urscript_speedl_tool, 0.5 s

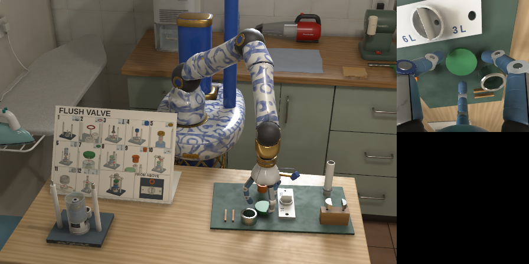R 197 1059 1356, 0 100 -1, -70 0 -71, 70, tips 0 -43 147, 37 21 147, -37 21 147. Base. Camera 1102, -1 51 86, 100 1 0

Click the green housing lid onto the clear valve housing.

speedl(in_tool([-0.004, -0.003, 0.034, 0.00, 0.00, 0.00]), a=5)
rq_move(129)
set_thumb([0.000, 0.000, 0.000])
set_index([0.000, 0.000, 0.000])
set_middle([0.000, 0.000, 0.000])
set_base([0.000, 0.000, 0.000])
